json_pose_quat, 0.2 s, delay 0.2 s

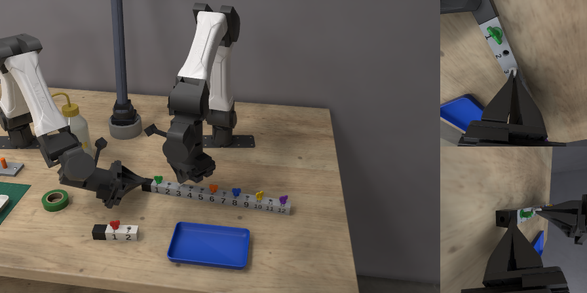R 281 88 32, -17 88 -45, -8 44 89, 0. L 298 187 46, 0 0 -100, -67 74 0, 2. Camera 1117 256 710, -82 3 -57, 3 100 1
{"right": {"position": [0.281, 0.088, 0.032], "rotation": [0.051, 0.077, -0.848, -0.522], "gripper": 0.000}, "left": {"position": [0.298, 0.187, 0.046], "rotation": [0.001, -0.360, 0.933, -0.001], "gripper": 0.002}}

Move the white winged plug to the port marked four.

{"left": {"rotation": [0.002, -0.529, 0.849, 0.002], "gripper": 0.000}}
